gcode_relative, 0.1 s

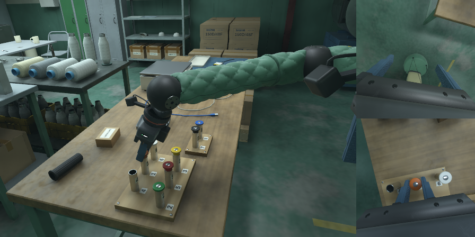R 1052 -88 86, 38 0 -93, 0 -100 0, 29. L 625 147 280, 0 0 -100, 0 -100 0, 110. Camera 776 434 497, 27 -85 -46, -96 -29 -3

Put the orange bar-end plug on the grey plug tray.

T1 G91 G1 X0.1 Y0.0 Z2.8 A0.0 B0.0 C0.0 S0.0
